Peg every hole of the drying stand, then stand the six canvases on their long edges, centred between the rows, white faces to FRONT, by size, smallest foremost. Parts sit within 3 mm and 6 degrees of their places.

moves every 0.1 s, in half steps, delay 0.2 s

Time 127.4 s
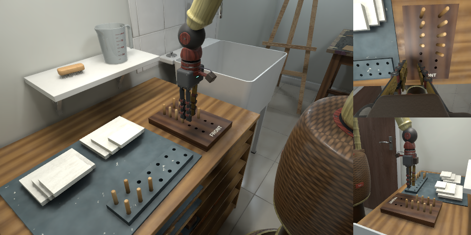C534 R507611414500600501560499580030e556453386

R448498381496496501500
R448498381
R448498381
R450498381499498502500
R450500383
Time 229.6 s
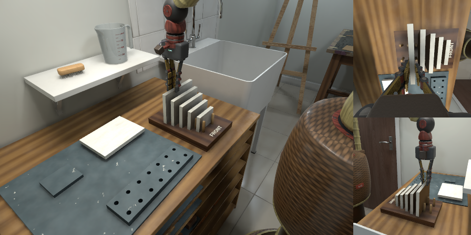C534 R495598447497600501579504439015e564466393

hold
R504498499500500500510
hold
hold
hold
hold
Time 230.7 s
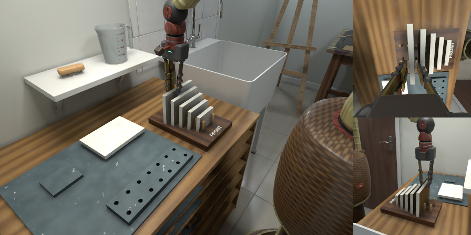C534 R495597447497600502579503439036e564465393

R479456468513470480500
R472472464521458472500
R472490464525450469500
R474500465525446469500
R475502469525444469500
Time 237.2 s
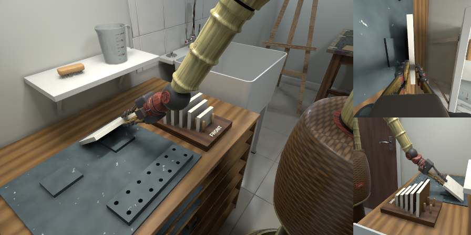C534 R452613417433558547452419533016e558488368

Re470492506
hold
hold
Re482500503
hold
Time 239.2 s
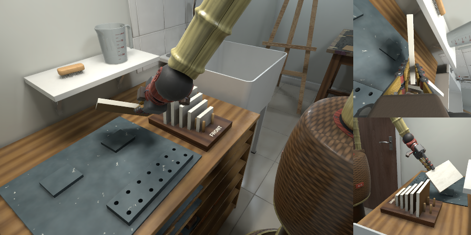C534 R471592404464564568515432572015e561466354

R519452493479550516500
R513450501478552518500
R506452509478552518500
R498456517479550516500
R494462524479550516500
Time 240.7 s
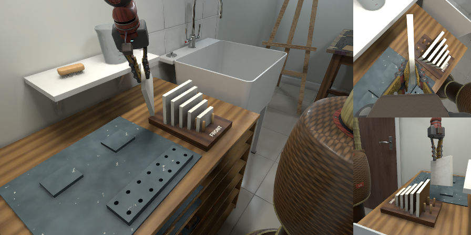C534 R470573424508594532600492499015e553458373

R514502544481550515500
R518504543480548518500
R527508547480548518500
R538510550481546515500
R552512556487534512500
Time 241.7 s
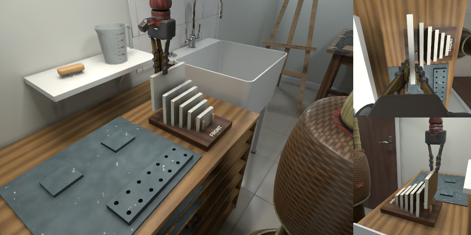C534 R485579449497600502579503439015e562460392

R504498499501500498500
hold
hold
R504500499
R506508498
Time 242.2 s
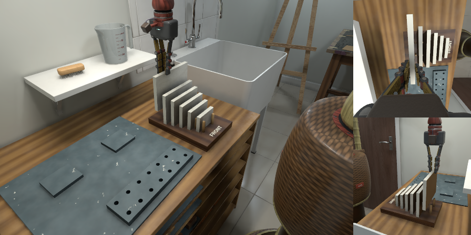C534 R486580450499600502579503439015e562460393

R505514497
R504516499
R502522499500500500500
R502528499
R504534499
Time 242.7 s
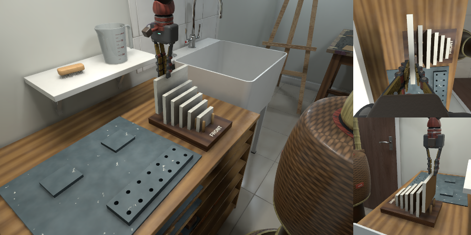C534 R486584450499600502579502439015e560462394

R504536499
R502528501
R502518499
hold
R504498499
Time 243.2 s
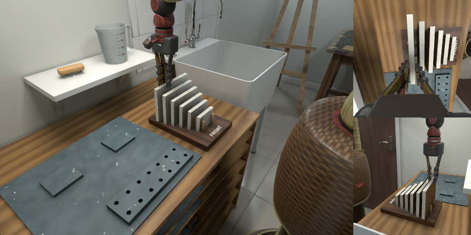C534 R486594450499600502579502439015e558466395

hold
hold
R502496499498500501512
hold
R504498499500500500500
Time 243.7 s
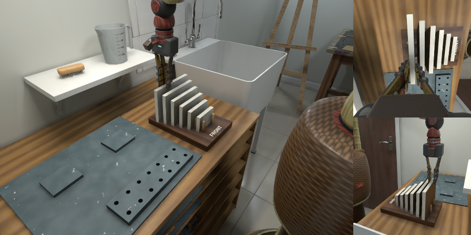C534 R486594450499600502579502439015e558466396

R504498499
hold
hold
R502494501
R502478499
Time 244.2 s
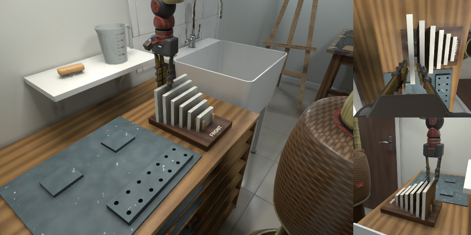C534 R487594449499600502579502439027e558466396

R504458499
R504434499
R507420496500500500522
R514410490
R528412480
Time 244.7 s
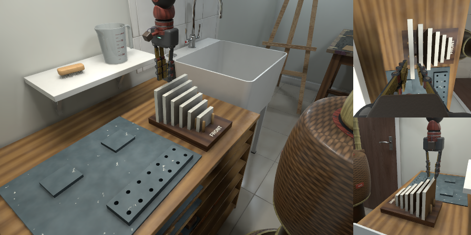C534 R487582449498600502579503439027e561460393

R545422467
R557436458
R564454452
R562468453
R552482461
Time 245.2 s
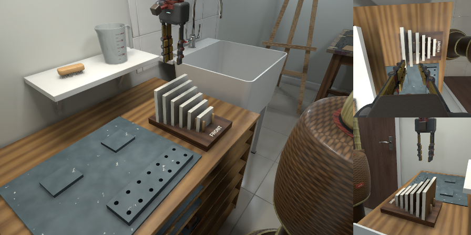C534 R498564440498600503579504439048e575446382

R536488474
R521496486
hold
hold
R502496499
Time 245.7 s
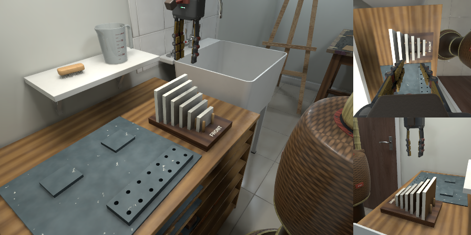C534 R506561434498600502579503439049e582443377

hold
hold
R504496499
R504496499
hold
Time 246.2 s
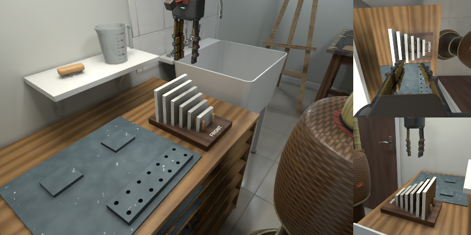C534 R506561434499600502579502439049e582443377

hold
hold
hold
hold
hold
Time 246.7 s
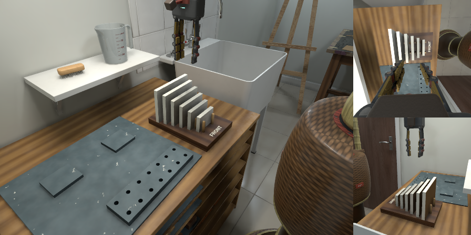C534 R506561434499600502579502439049e582442377

hold
hold
hold
hold
hold
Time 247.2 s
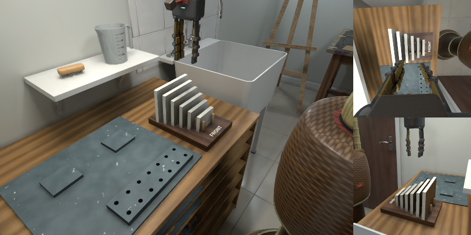C534 R506561434499600502579502439049e582442377

done
